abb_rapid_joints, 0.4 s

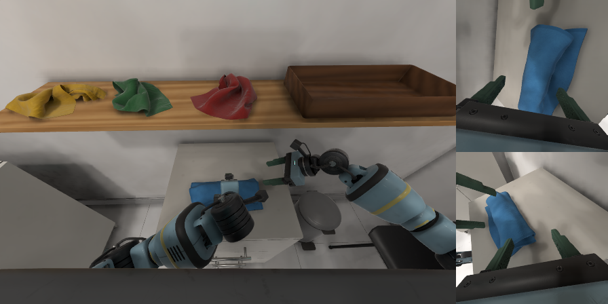R joints 59 48 -46 105 -93 53 -41, 505 -151 842, 23 74 -63, 95 -30 -1, 77. L joints 52 5 -63 118 -11 -108 -28, 428 -3 838, 64 3 -77, -77 -4 -64, 104. Torso joints 418. Base. Head 0 49. Camera 186 0 1323, 66 0 -75, 0 -100 0
T_ROB_R: MoveAbsJ [58.9,48.4,-45.7,104.9,-92.9,53.0,-40.6], vmax, fine, tool0;
T_ROB_R: g_MoveTo 76.7;
T_ROB_L: MoveAbsJ [51.6,5.4,-63.3,117.9,-11.1,-107.9,-28.0], vmax, fine, tool0;
T_ROB_L: g_MoveTo 104.3;
Set_torso [418.2];
Set_base [0.0,0.0,0.0];
Set_head [0.1,48.8];

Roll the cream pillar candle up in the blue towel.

T_ROB_L: MoveAbsJ [51.2,5.8,-57.6,116.3,-2.9,-104.5,-30.2], vmax, fine, tool0;
T_ROB_L: g_MoveTo 108.3;
Set_base [0.2,-0.1,0.0];
Set_head [0.1,48.7];
